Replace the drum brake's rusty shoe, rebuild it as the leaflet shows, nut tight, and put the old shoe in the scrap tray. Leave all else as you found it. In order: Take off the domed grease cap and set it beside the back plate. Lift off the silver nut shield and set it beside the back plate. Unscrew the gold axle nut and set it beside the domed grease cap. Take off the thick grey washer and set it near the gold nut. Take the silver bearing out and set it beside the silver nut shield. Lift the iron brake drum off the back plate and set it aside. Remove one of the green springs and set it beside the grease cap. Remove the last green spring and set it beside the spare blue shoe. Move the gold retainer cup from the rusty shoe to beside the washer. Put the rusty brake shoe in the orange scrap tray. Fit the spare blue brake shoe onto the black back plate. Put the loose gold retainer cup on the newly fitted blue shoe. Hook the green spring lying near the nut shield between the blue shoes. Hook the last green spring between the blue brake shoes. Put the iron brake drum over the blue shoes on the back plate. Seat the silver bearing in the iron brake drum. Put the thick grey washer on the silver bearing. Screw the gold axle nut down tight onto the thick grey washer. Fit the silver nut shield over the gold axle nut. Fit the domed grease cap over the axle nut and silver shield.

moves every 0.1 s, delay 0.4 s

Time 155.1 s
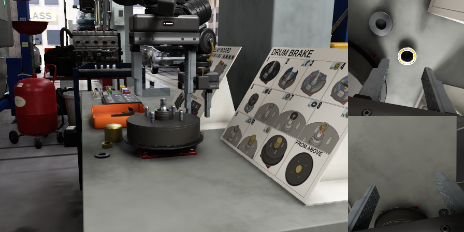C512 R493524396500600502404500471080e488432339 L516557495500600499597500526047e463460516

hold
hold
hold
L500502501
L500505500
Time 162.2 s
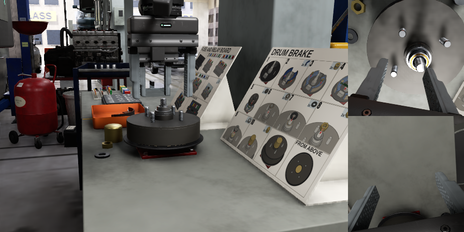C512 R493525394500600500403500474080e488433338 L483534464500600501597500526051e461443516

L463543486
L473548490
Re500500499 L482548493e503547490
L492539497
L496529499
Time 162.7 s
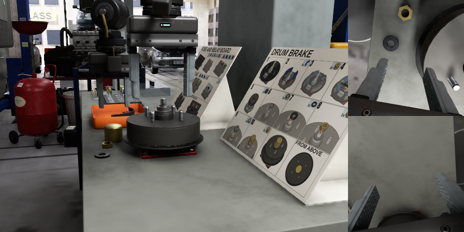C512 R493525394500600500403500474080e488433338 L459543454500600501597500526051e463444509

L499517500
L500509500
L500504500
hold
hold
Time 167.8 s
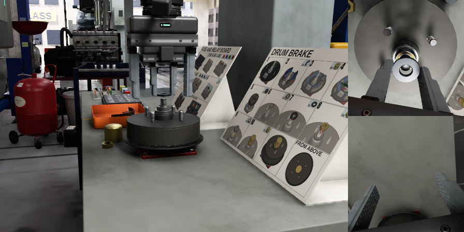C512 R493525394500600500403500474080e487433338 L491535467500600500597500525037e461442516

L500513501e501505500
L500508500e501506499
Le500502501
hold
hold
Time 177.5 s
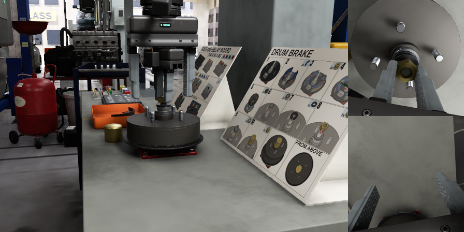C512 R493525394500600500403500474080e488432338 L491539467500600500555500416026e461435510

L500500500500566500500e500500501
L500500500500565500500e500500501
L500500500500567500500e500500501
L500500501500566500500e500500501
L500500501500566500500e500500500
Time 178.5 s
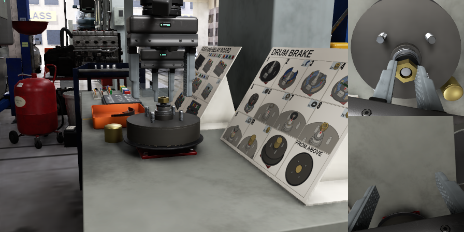C512 R493525394500600500403500474080e488432338 L491539467500600500400500506026e461433509

L500500500500517500500
hold
hold
hold
L500500500500500500513
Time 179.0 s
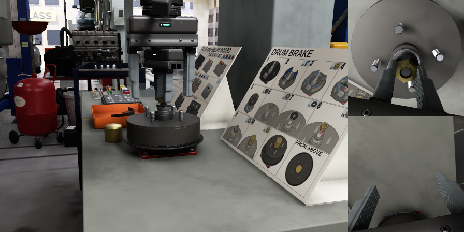C512 R493525394500600500403500474080e488432338 L491539467500600500444500583026e460430506

hold
hold
hold
L500500501500495500500
L500500501500485500500
L500500500500469500500
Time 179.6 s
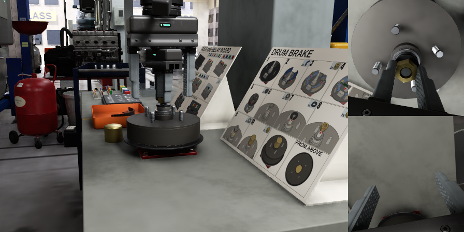C512 R493525394500600500403500474080e488432338 L491539467500600500449500586035e460430505

L500500500500452500500
L500500500500440500500
L500500500500435500500
L499500500500434500500
L500500500500433499500
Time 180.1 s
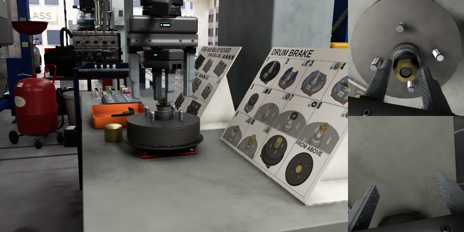C512 R493525394500600500403500474080e488432338 L491539467500600500433500574039e460431507

L500500500500433500500
L500500500500434500500
L500500500500434500500
L499500500500434500500e501512505
L499500501500434500500
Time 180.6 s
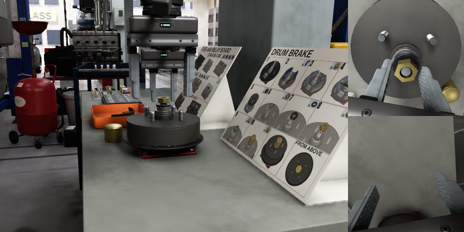C512 R493525394500600500403500474080e488432338 L491539467500600500403500478039e461439512

L500500501500434500500e500503501
L500500500500435500500e500499499
L500500500501435500500e500497498
L499500499500434500500e500498499
L499500500500434500500
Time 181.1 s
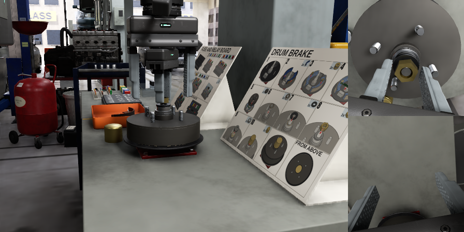C512 R493525394500600500403500474080e488432338 L491539467500600500478500403039e462446516

L500500500500434500500e500499500
L500500501500434500500e500500500
L500499500500433500500e500496497
L499500500500434500500e500500500
L500500500500434500500e500499500
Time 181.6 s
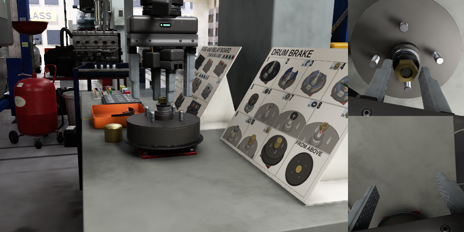C512 R493525394500600500403500474080e488432338 L491539467500600500577500436039e462446515

L500500500500434500500e500502501
L500500500500442500500e500500499
L500500500500458500500
L500500500500475500461
L499500500499489500500
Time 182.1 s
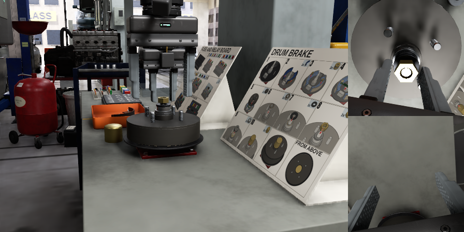C512 R493525394500600500403500474080e488432338 L491539467500600500591500541039e462446515

hold
L500500500500500500500
hold
hold
L500500500500506500500
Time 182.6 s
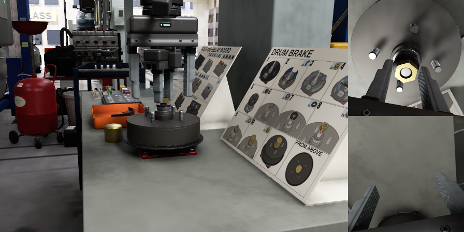C512 R493525394500600500403500474080e488432338 L491539467500600500549500587029e462447515

L500500500500515500500
L500500500500531500500e499488496
L500500500500548500500
L500500500500560500500
L500500500500566500500
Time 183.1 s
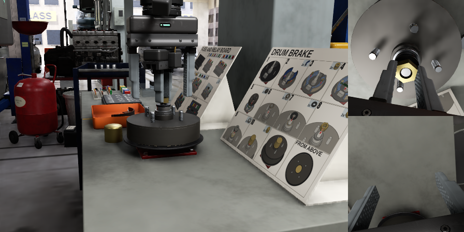C512 R493525394500600500403500474080e488432338 L491539467500600500553500585026e462447515

L500500500500567500500e498483491
L500500500500567500500
L500500500500565500500
L500500500500565500500
L500500500500566500500e498490493
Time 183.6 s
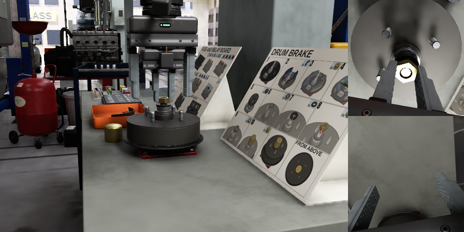C512 R493525394500600500403500474080e488432338 L491539467500600500599500513026e462441513

L500500500500567500500e499495495
L500500500500567500500e499497498
L500500500500566500500e500500501
L500500500500567500500e500499500
L500500500500566500500e500500501
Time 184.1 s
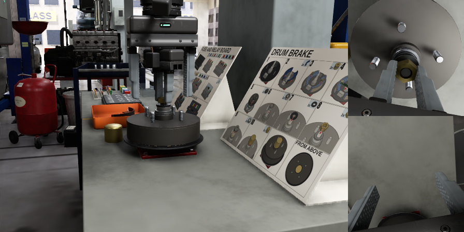C512 R493525394500600500403500474080e488432338 L491539467500600500556500417026e461434509

L500500500500567500500e500501502
L500500500500566500500
L500500500500567500500e500500500
L500500501500566500500e500501502
L500500501500566500500e500501502
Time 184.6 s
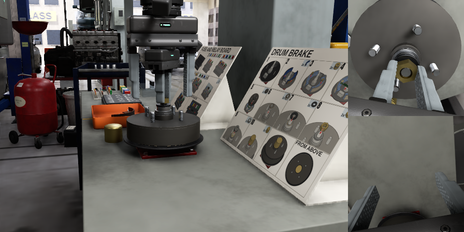C512 R493525394500600500403500474080e488432338 L491540467500600500451500413026e461433508

L500500501500566500500e500500500
L500500501500567500500e500500501
L500500501500566500500e500500500
L500500500500557500500
L500499500500543500500
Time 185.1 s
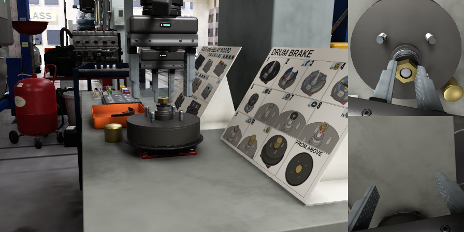C512 R493525394500600500403500474080e488432338 L491540467500600500400500506026e461434509

L500499500500525500500
L500499500500511500500
hold
hold
hold
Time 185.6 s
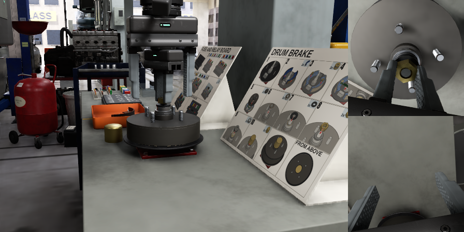C512 R493525394500600500403500474080e488432338 L491540467500600500444500583026e460432507

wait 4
L500498501500500500513
hold
hold
hold
L499501500500495500500
L500501500500485500500
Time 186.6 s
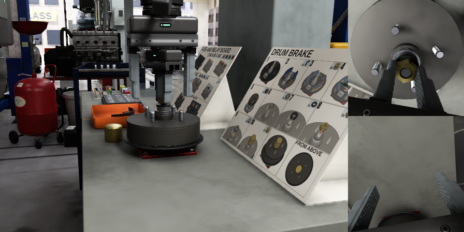C512 R493525394500600500403500474080e488432338 L491540467500600500449500586030e460432507

L500500500500469500500
L500499500500452500500
L499500500500440500500
L499501500500435500500
L500500500500434500500
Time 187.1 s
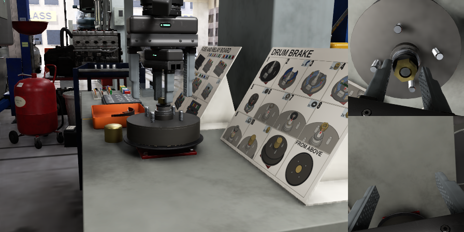C512 R493525394500600500403500474080e488432338 L491539467500600500438500579039e460432507

L500500500500434500500
L500500500500433499500
L500500500500434499500
L500500500500434500500
L500500500500434500500e501509502
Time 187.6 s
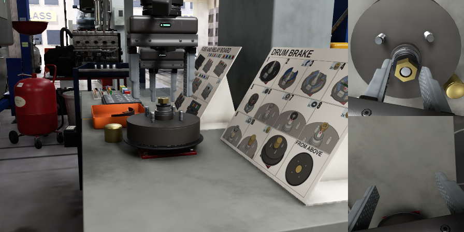C512 R493525394500600500403500474080e488432338 L491539467500600500401500489039e461439512

L500500500500433500500e500501500
L500500500500434500500e500498498
L499500500500434500500e500500500
L499500500500434500500e500497498
L500500500500433500500
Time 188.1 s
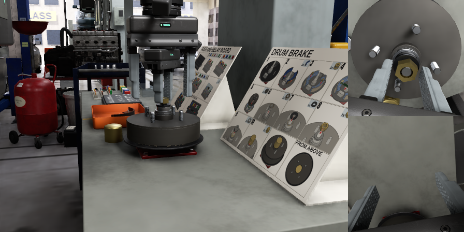C512 R493525394500600500403500474080e488432338 L491539467501600500466500406039e462446516

L500500500500433500500e500499499
L500500500500434500500e500501501
L500499501500434500500e500497498
L499500500500434500500e500502502
L499500500500434500500e500500500
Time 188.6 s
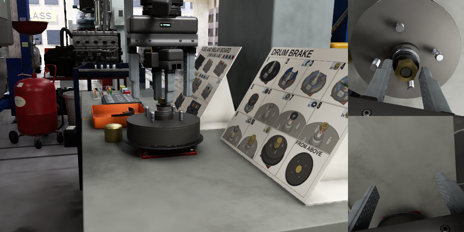C512 R493525394500600500403500474080e488432338 L491539467500600500569500428039e462446515

L500500500500434500500e500500500
L501499500500434500500e500499500
L500500500500443500500
L499500500500457500500e500500500
L499500500500475500461e499493500
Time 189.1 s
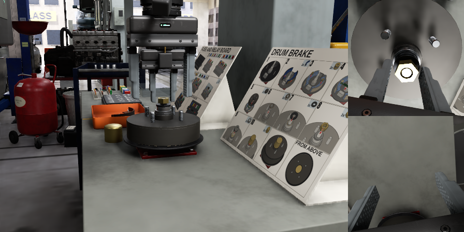C512 R493525394500600500403500474080e488432338 L491539467500600500595500531039e462446515

L500499500500489500500
L500500500
L500500500
hold
hold
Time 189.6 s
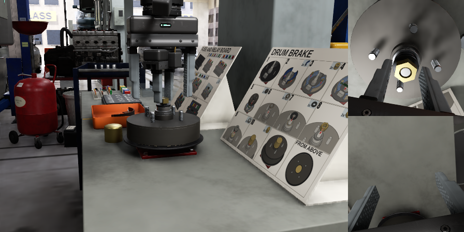C512 R493525394500600500403500474080e488432338 L491539467500600500550500587039e462446515

L500500500500506500500
L500500500500515500500
L500500500500531500500
L500500500500548500500e499488494
L500500500500561500500
L500500500500565500500
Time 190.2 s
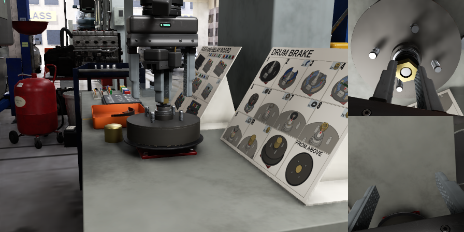C512 R493525394500600500403500474080e488432338 L491539467500600500551500586026e462445515

L500500500500566500500e497482492
L500500500500566500500
L500500500500566500500
L500500500500566500500
L500500500500566500500e499494495
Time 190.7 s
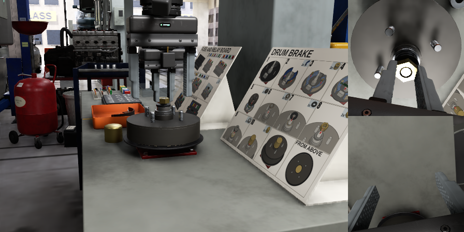C512 R493525394500600500403500474080e488432338 L491539467500600500597500525026e462440512

L500500500501566500500e500499499
L500500500501566500500e500500500
L500500501501567500500e500499499
L500500501501567500500e500500500
L500500500501567500500e500500500
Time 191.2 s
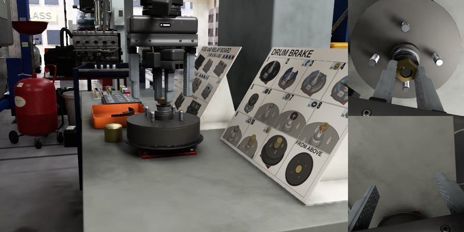C512 R493525394500600500403500474080e488432338 L491539467500600500565500424026e460433508

L500500500501566500500e500500499
L500500500500566500500e500500500
L500500500500566500500e499497499
L500500500500566500500e500499499
L500500500500567500500e500501501
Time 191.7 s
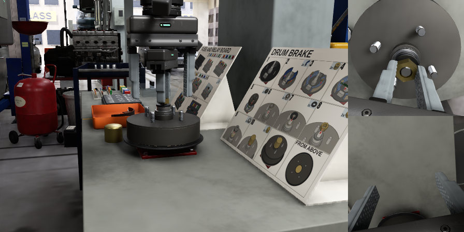C512 R493525394500600500403500474080e488432338 L491539467500600500460500408026e461434509

L500500500500567500500e500500500
L500500500500566499500e500500500
L500500500500567499500
L500500500500558500500
L500500500500542500500
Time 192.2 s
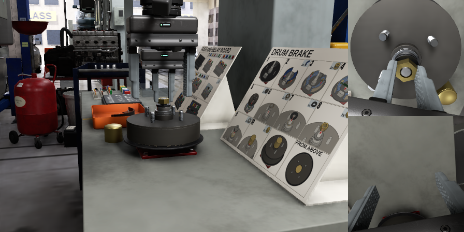C512 R493525394500600500403500474080e488432338 L491539467500600500400500495026e461433509

L500500500500525500500
hold
L500500500500503500500
hold
hold
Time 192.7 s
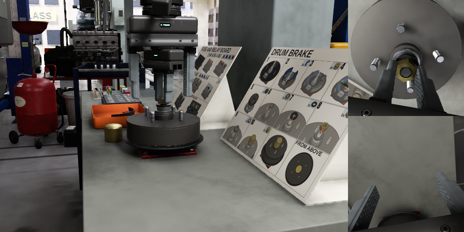C512 R493525394500600500403500474080e488432338 L491539467500600500441500581026e460431506

hold
hold
hold
L500501500
hold
hold
L500501500500500500513
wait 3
L499500500500494500500
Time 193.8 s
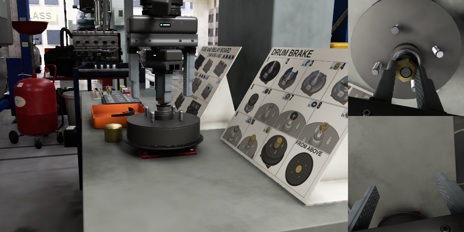C512 R493525394500600500403500474080e488432338 L491539467500600500449500586026e460430506

L499500501500485500500
L500500501500469500500
L500500500500452499500
L500500500500439499500
L500500500500435500500
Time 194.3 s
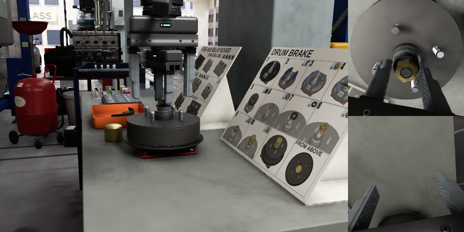C512 R493525394500600500403500474080e488432338 L491540467499600500447500585039e460431506

L500500501500434500500
L500500500500434500500
L500500500500434500500
L500500500500434500500
L499500500500433500500
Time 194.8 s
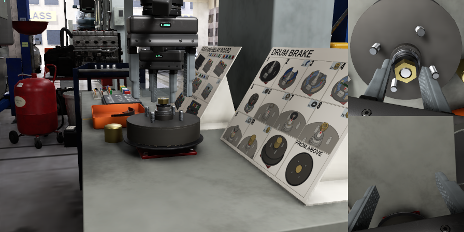C512 R493525394500600500403500474080e488432338 L491540467500600500402500522039e461436510

L500500500500434500500e501512505
L500500500500434500500e500503502
L500500500500435500500
L500500500501433500500e500500500
L500500501500433500500e500500500
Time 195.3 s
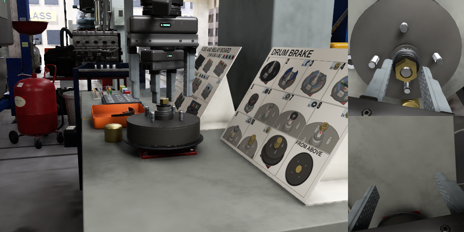C512 R493525394500600500403500474080e488432338 L491540467500600500437500422039e462445515

L500499500500434500500e500496498
L499500500500435500500e500499499
L499500500500434500500e500499499
L500500500500434500500e500501500
L500499500500434500500e500500500
